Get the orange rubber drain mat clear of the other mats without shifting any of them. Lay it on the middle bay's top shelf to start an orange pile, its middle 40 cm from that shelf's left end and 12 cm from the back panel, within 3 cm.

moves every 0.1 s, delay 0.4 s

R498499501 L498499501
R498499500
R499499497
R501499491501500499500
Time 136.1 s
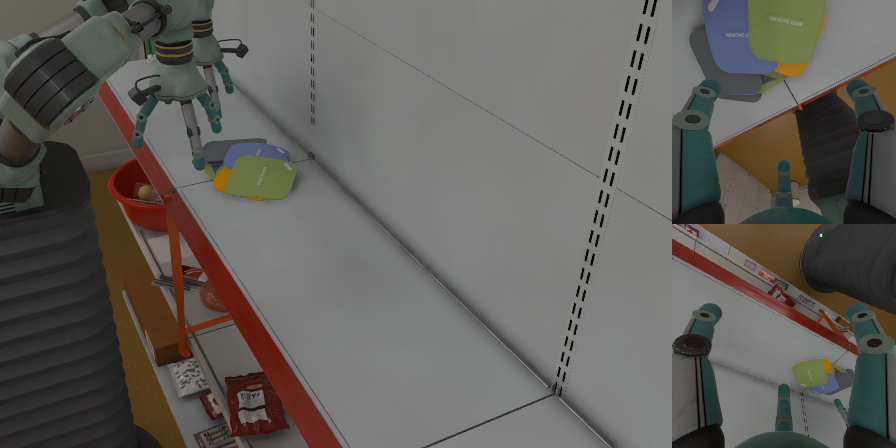C533 R438644532500600500455500589142t500418647i571541647m429541647e411592467 L431663626500600500545500411142t500582647i571459647m429459647e378620670

R503500484503501498500
R505502477504501497500e491513478
R507505470505501496500e488517473
R507508466506500496500e486523468
R507512464507499496500e487531465
R507517464508498496500e488538464 L498499500
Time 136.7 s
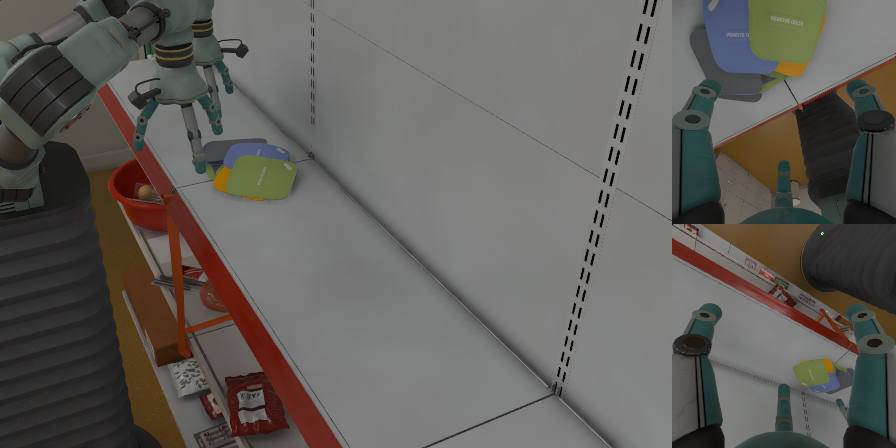C533 R439644529501600502455499590142t500418647i571541647m429541647e410594464 L431663626500600500545500411142t500582647i571459647m429459647e378620670

R507523466509496496500e489545464
R507529471510494496500e492551467
R506533478510491496500e497558471
R505537488510489496500e503561478
R505539499510486496500e509563485
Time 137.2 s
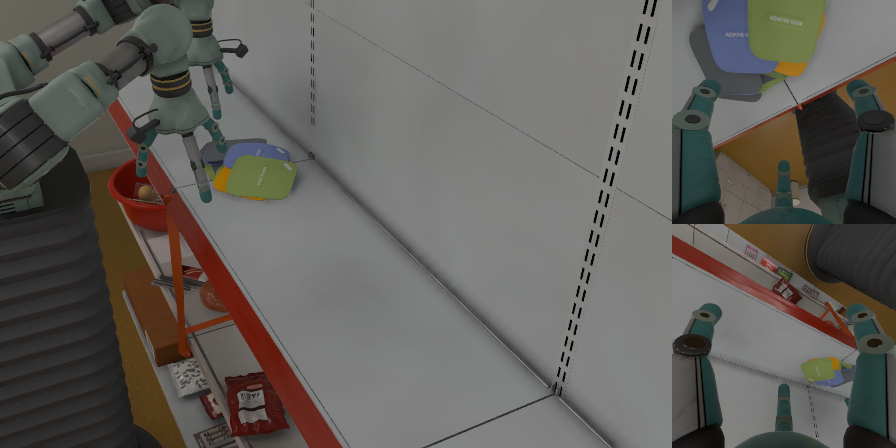C533 R443649514507599513455492589142t500418647i571541647m429541647e404605450 L431663626500600500545500411142t500582647i571459647m429459647e378620670

R505539510510483495500e514562493
R504537520510481494500e521560501
R503533530509479493500e524558508
R502529537508477492500e529553515
R500524542507477492500e532548521
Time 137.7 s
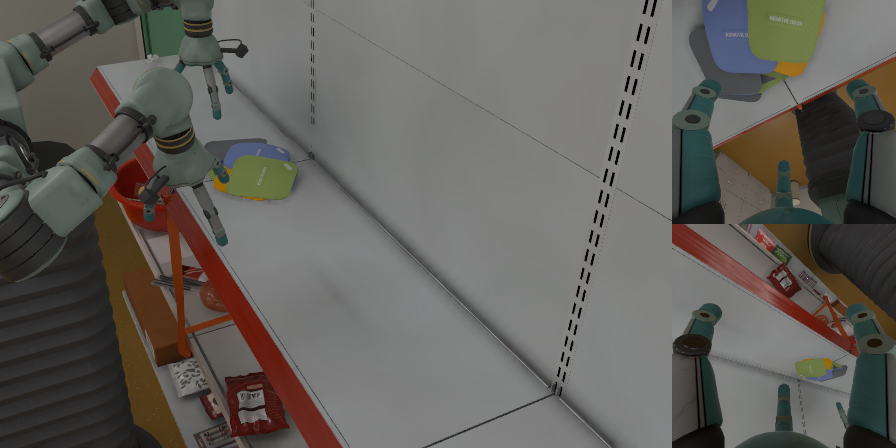C533 R446664508509595529441481579142t500418647i571541647m429541647e403630437 L431663626500600500545500411142t500582647i571459647m429459647e378620670

R499519545506477491500e532541524
R497513546505478490500e533534528
R496508544504479490500e532527530
R496504539503482491500e528519528
R495502534502485492500
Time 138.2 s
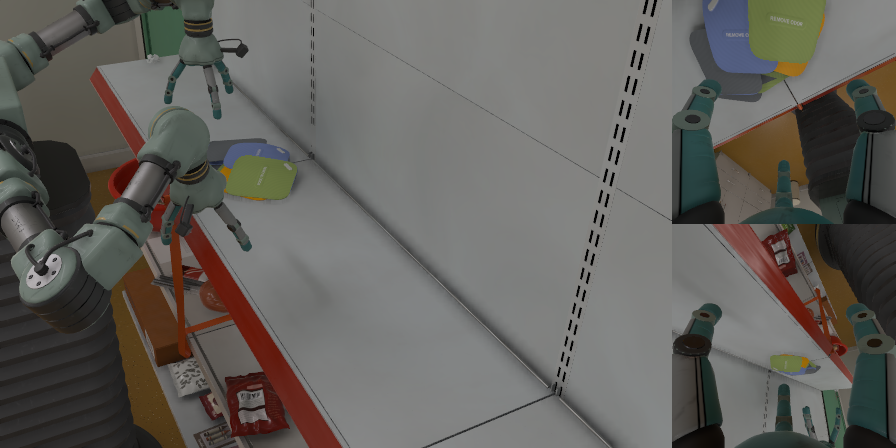C533 R448677522507590543418480554142t500418647i571541647m429541647e412653440 L431663626500600500545500411142t500582647i571459647m429459647e378620670

R495500527502488493500
R495499520502491495500
hold
R498499505
hold
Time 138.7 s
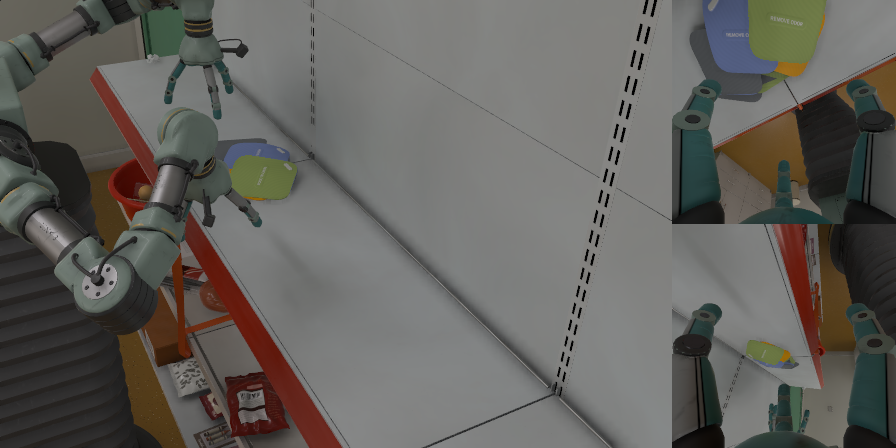C533 R448681539505587549405490528142t500418647i571541647m429541647e425664451 L431663626500600500545500411142t500582647i571459647m429459647e378620670

hold
hold
hold
R498498501
R497497501
R496497501
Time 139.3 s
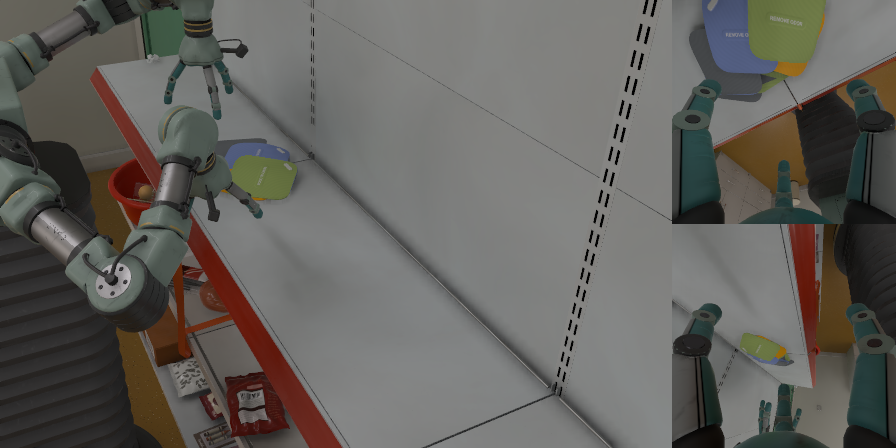C533 R447681543505586551403492522142t500418647i571541647m429541647e428666455 L431663626500600500545500411142t500582647i571459647m429459647e378620670

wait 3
R498499505499498498500t500502500i499499500m501499500 L501500501501502498500t500498500i498501500m502501500
R497500511498497496500t500510500i492495500m508495500 L505503501502504497500t500495500i496503500m504503500
R495502521496495494500t500512500i490494500m510494500 L510506502504507495500t500495500i496502500m504502500
R493503530495493492500t500510500i491495500m509495500 L515509502505510493500t500491503i489507504m511507504
R491505539494491489500t500507499i491495499m509495499 L519512503506513491500t500499500i499500500m501500500
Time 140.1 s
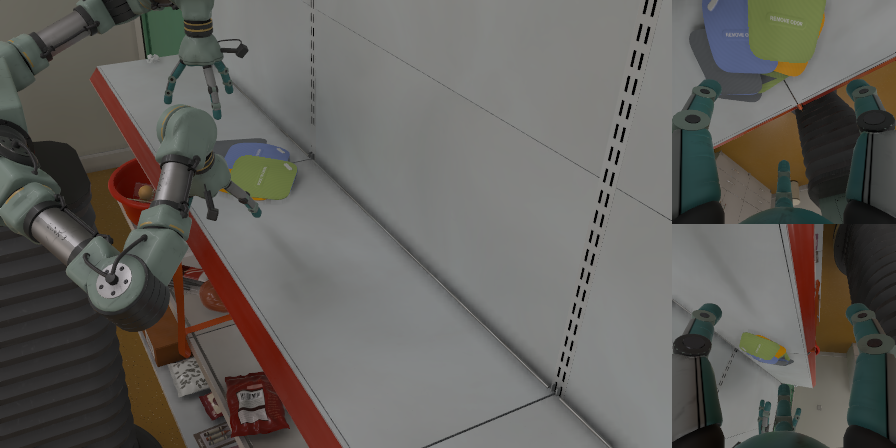C533 R446681543505586551403492522142t500418647i571541647m429541647e428666455 L431663626500600500545500411142t500582647i571459647m429459647e378620670

R490506545493489487500t500506500i491495500m509495500 L523514503507516489500t500492502i488507503m512507503
R489506548492488486500t500505500i490495500m509495500 L524515503508517489500t500482502i476514502m525514502
R488506550492488486500t500506500i490494500m510494500 L525515502509517488500t500498500i497502500m503502500
R488506550492487486500t500507500i490494500m510494500 L525516502509517488500t500510497i512493496m487493496
R488507550492487486500t500508500i490494500m510494500 L525515502509517488500
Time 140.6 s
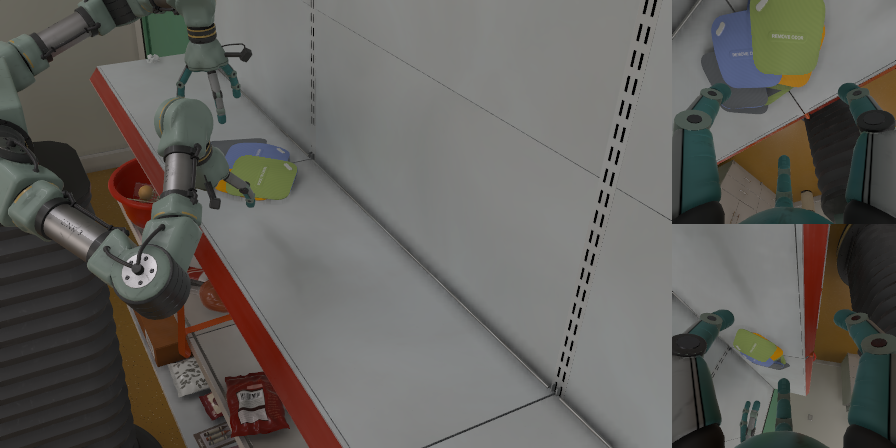C533 R445682552509588547401502515119t500432647i558534647m442534647e436667465 L436666626507600505535502407129t500574648i563464649m437464649e379621669

R489507550492487485500t500508500i490494500m510494500 L525515503508517488500
R489507551492488485500t500508500i490494500m510494500 L525515503508517488500
R489507551492488485500t500508500i490494500m511494500 L525516504508517488500i502499500m499499500
R488507551492488486500t500509500i489494500m511494500e507474562 L525516503508517488500
R488507551492487486500t500512500i489494500m511494500e504467559 L526517503508517488500
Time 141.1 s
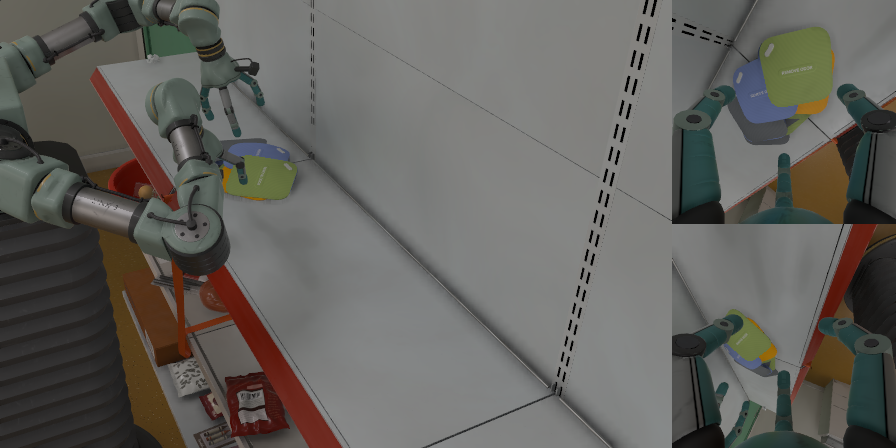C533 R442686572519590539403522496089t500442647i543525647m456525647e448664490 L448673628526596513512510401129t500575647i562464648m438464648e381625668

R489508550492487485500t500512500i489494500m511494500e499464558 L527518503509517488500
R490511550492488486500t500512500i489494500m511494500e495465557 L530521503509517488500e505530502
R492515549493488486500t500512500i489493500m511493500e491470556 L532524502508517488500
R496520543494490489500t500512500i495497500m505497500e490477547 L533528501507514490500
R500522535496493491500t500513500i494497500m506497500e491488537 L531528500505511492500
